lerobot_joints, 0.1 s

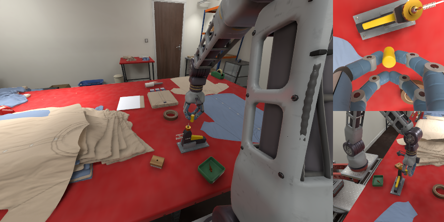R joints 13 16 113 0 51 -88, 768 -111 160, 1 0 -100, 26 97 0, 12, tips 18 -13 146, 18 15 146, -18 6 146, -18 -4 146. Torso joints 336. Base. Camera 321 165 527, 80 -23 -55, -28 -96 0
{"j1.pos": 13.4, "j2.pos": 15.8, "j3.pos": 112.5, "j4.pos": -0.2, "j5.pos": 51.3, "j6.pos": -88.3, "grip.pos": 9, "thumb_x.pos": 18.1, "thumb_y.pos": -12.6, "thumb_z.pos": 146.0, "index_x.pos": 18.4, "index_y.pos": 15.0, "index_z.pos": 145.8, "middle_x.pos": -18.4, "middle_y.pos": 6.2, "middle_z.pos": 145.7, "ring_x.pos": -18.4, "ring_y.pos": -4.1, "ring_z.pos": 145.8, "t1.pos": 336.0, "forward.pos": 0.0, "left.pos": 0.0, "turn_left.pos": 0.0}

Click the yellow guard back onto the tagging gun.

{"j1.pos": 11.4, "j2.pos": 10.3, "j3.pos": 112.5, "j4.pos": -0.8, "j5.pos": 57.4, "j6.pos": -85.6, "grip.pos": 0, "thumb_x.pos": 18.1, "thumb_y.pos": 3.1, "thumb_z.pos": 138.7, "index_x.pos": 18.4, "index_y.pos": -7.6, "index_z.pos": 135.5, "middle_x.pos": -18.4, "middle_y.pos": -14.9, "middle_z.pos": 133.9, "ring_x.pos": -18.4, "ring_y.pos": 17.3, "ring_z.pos": 134.0, "t1.pos": 336.0, "forward.pos": 0.0, "left.pos": -0.1, "turn_left.pos": 0.0}
